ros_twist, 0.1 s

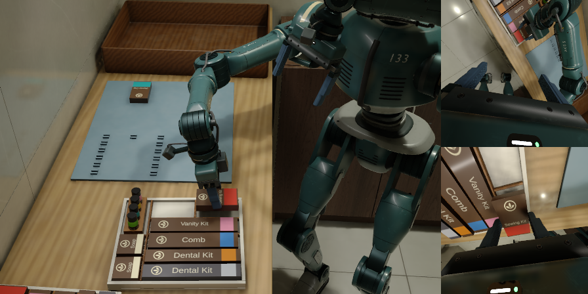R 564 -161 73, -12 16 -98, -79 -61 0, 57. L 419 -47 349, 24 -21 -95, -18 -97 17, 110. Base. Camera 1298 415 956, -62 -48 -62, -61 80 0

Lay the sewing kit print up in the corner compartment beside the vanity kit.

right_twist: {linear: {x: 0.000, y: 0.001, z: -0.017}, angular: {x: 0.00, y: 0.00, z: 0.00}}
right_gripper: {position: 0.055}
left_twist: {linear: {x: 0.000, y: 0.000, z: 0.000}, angular: {x: 0.00, y: 0.00, z: 0.00}}
left_gripper: {position: 0.110}
cmd_vel: {linear: {x: 0.000, y: 0.000}, angular: {z: 0.00}}
